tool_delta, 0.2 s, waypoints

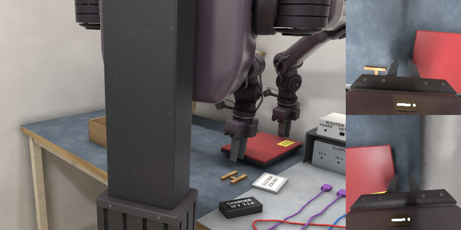R 414 403 1221, 7 98 17, 71 -16 68, 26. L 207 408 1022, -8 100 2, 72 4 69, 26. Base. Camera 1239, 0 26 96, 100 -2 0

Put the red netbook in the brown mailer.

R503492495502501501503 L501508494497500499504 B500500500
